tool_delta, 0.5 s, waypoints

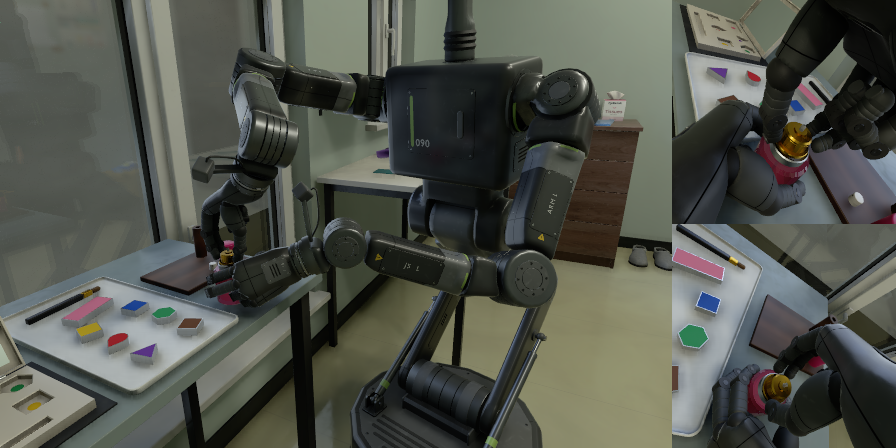R -187 283 695, 1 100 1, -78 0 63, 30, tips 15 24 124, 24 69 125, 6 71 126, -10 43 56, -22 41 51. L -199 336 705, -71 45 54, 61 0 80, 37, tips 15 -19 124, 23 -68 125, 7 -73 125, -11 -43 56, -22 -42 51. Base. Camera 369, -1 32 95, 100 2 0

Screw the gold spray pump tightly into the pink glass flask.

R499501500501500378502t500499500i500501500m500500500r500499508l501497507 L500500500500500500484t500480496i500506499m499512496r500500500l501500500 B500500500
